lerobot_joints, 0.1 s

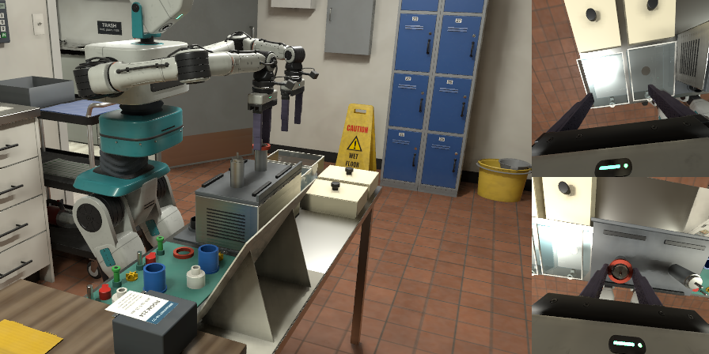R joints 101 -1 -95 78 102 -87 79, 435 72 249, 0 0 -100, -1 -100 0, 56. L joints 129 74 -128 104 99 -88 25, 413 423 241, 0 0 -100, -2 -100 0, 128. Torso joints 359. Base. Camera 1041 -1440 687, -34 88 -32, 93 37 3
{"right_j1.pos": 101.3, "right_j2.pos": -0.6, "right_j3.pos": -94.9, "right_j4.pos": 78.1, "right_j5.pos": 102.2, "right_j6.pos": -87.4, "right_j7.pos": 78.6, "right_grip.pos": 44, "left_j1.pos": 128.9, "left_j2.pos": 74.3, "left_j3.pos": -128.2, "left_j4.pos": 103.8, "left_j5.pos": 99.3, "left_j6.pos": -87.5, "left_j7.pos": 24.6, "left_grip.pos": 100, "t1.pos": 359.5, "forward.pos": 0.0, "left.pos": 0.0, "turn_left.pos": 0.0}

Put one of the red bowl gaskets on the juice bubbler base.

{"right_j1.pos": 100.8, "right_j2.pos": -0.6, "right_j3.pos": -95.2, "right_j4.pos": 78.2, "right_j5.pos": 101.8, "right_j6.pos": -87.0, "right_j7.pos": 78.7, "right_grip.pos": 32, "left_j1.pos": 128.9, "left_j2.pos": 74.3, "left_j3.pos": -128.2, "left_j4.pos": 103.8, "left_j5.pos": 99.3, "left_j6.pos": -87.5, "left_j7.pos": 24.6, "left_grip.pos": 100, "t1.pos": 359.4, "forward.pos": -0.1, "left.pos": 0.0, "turn_left.pos": 0.0}
